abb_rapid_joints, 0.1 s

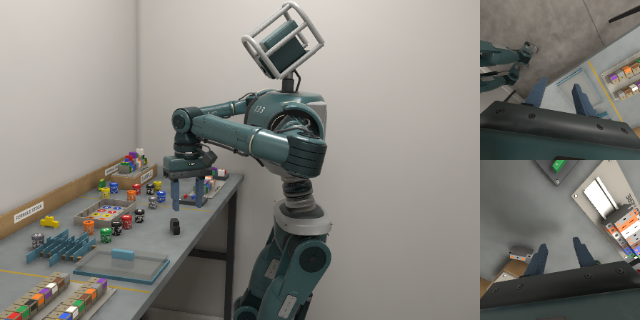R joints 109 91 -121 94 -90 78 -38, 360 -536 959, 0 2 -100, -67 74 1, 50. L joints 127 87 -117 125 -82 98 -26, 327 370 1080, -1 0 -100, 90 43 -1, 50. Torso joints 459. Base. Camera 298 1497 1457, -8 -97 -23, -100 8 4
T_ROB_R: MoveAbsJ [109.2,90.8,-121.0,94.5,-90.1,78.2,-38.2], vmax, fine, tool0;
T_ROB_R: g_MoveTo 49.8;
T_ROB_L: MoveAbsJ [126.9,86.9,-116.7,125.0,-82.4,97.8,-26.4], vmax, fine, tool0;
T_ROB_L: g_MoveTo 49.8;
Set_torso [459.2];
Set_base [0.0,0.0,0.0];

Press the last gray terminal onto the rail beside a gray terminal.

T_ROB_R: MoveAbsJ [105.3,79.9,-121.2,76.3,-82.4,74.8,-31.3], vmax, fine, tool0;
Set_base [0.0,0.1,0.0];
